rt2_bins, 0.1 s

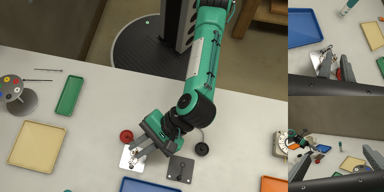R 574 -11 1089, 36 93 -7, 93 -36 5, 110. L 550 454 885, 70 -25 -67, 3 -93 37, 18. Camera 654 618 1652, -27 -32 -91, -74 67 -2

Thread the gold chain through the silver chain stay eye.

0 128 128 128 128 128 128 0 126 129 133 128 128 128 162
